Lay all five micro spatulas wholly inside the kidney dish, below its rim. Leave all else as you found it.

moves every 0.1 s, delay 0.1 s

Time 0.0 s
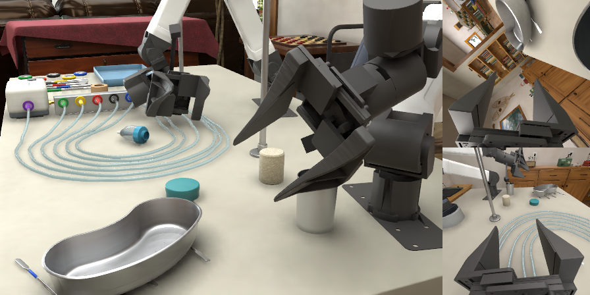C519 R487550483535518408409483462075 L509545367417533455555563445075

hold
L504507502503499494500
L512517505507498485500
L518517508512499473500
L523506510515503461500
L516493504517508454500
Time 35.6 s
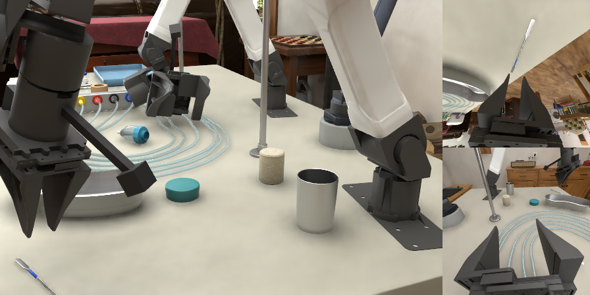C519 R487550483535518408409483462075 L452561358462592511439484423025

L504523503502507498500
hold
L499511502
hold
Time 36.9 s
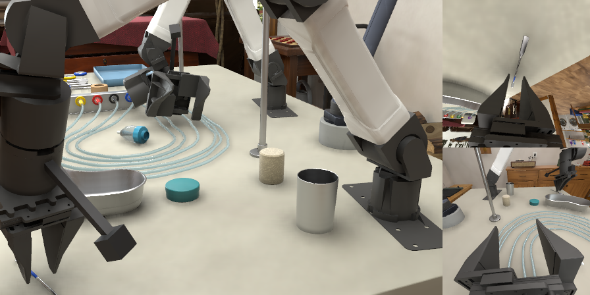C519 R487550483535518408409483462075 L452572356470592524430496428025

L506520504504501497474
hold
L503518501
hold
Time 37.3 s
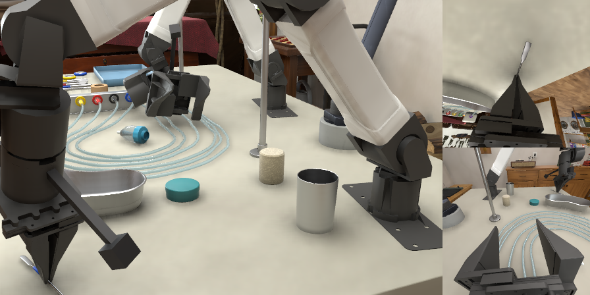C519 R487550483535518408409483462075 L453573357473592527430500429001

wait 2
L507501503502500496500
L510482506503499495500
L504458506501494497500
L494438506498487502500
L483438515496477507500
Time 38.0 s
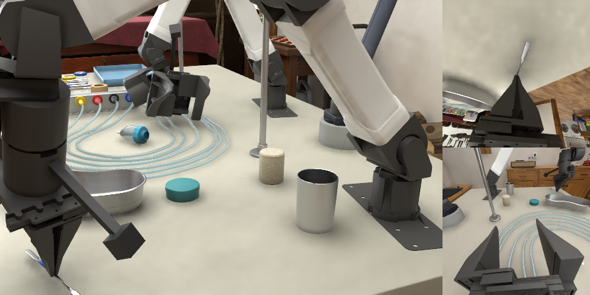C519 R487550483535518408409483462075 L454570358475593528431504428001

L480449531496469508500
L483465555498463506500
L487482573500459504500
L492495581501456500500
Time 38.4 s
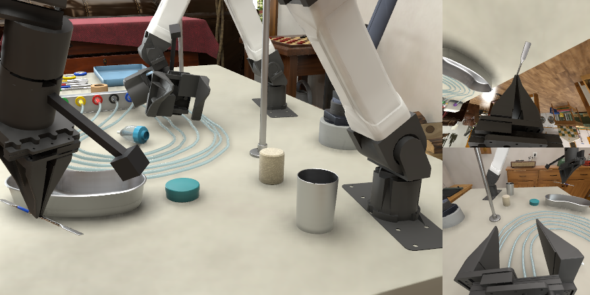C519 R487550483535518408409483462075 L449556370463591517452497412001

L492500580501455500500
L488500571500459501500
L487501560500465502500
L491506543499474502500
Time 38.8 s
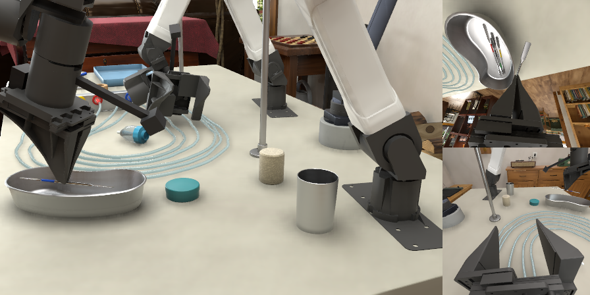C519 R487550483535518408409483462075 L448558393464593508477499403001

L496513527499482500500
L499515512499488499500
L501517502
hold
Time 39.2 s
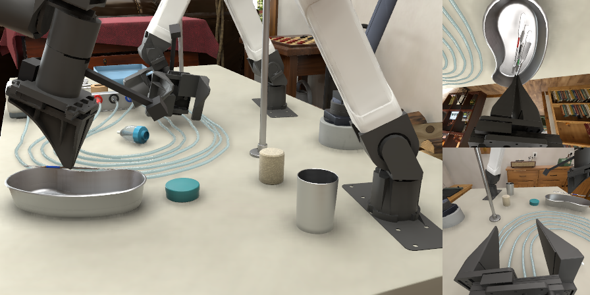C519 R487550483535518408409483462075 L446559403461592503492499400001

hold
hold
hold
L497516499499498500500
L494522500500498501500
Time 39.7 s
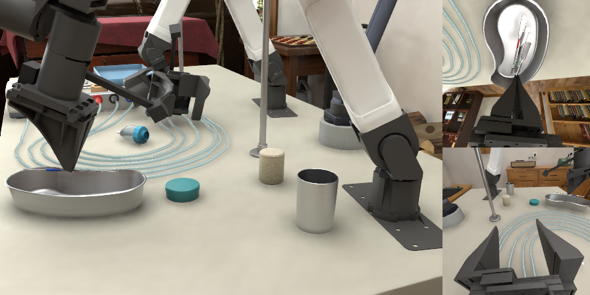C519 R487550483535518408409483462075 L446559403461592501495499400001

L496531500
L500539501500499499500
L502541500500499498500
L504538499499499497500
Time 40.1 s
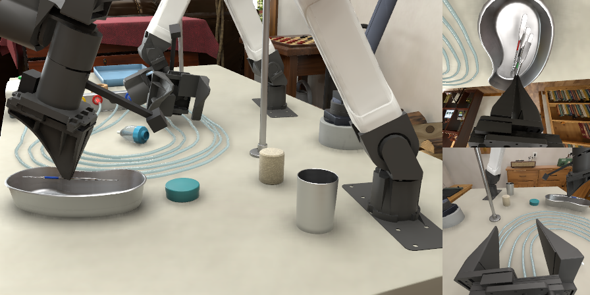C519 R487550483535518408409483462075 L446565403460592501495499400001

L503532499
L502525499499499498516
hold
L501514499
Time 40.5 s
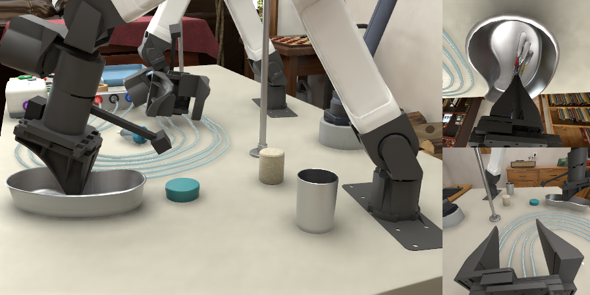C519 R487550483535518408409483462075 L447572403462593501495499400017

hold
hold
hold
L513496495498497494500
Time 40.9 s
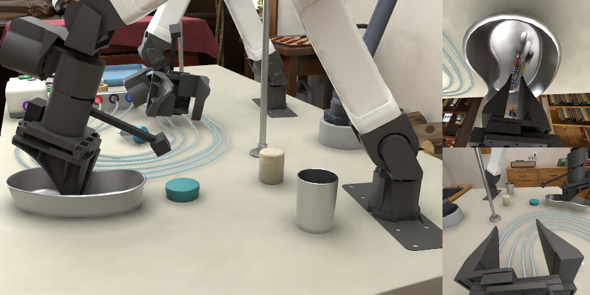C519 R487550483535518408409483462075 L447572403462592501495499400017

L523479493494495489500
L530464499485493484500
L529453511477493482514
L511459530477497488500
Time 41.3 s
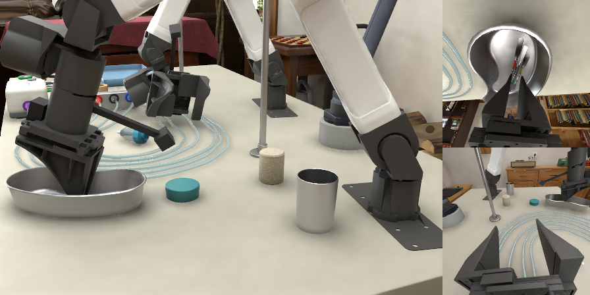C519 R487550483535518408409483462075 L451567402469595495498494400017

L500480542480501492500
L506505532486501491500
L513519513489499489500
hold
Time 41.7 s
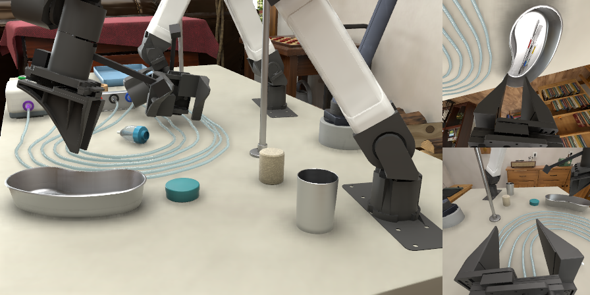C519 R487550483535518408409483462075 L448558415470594482495479402031

hold
L503503493
hold
hold
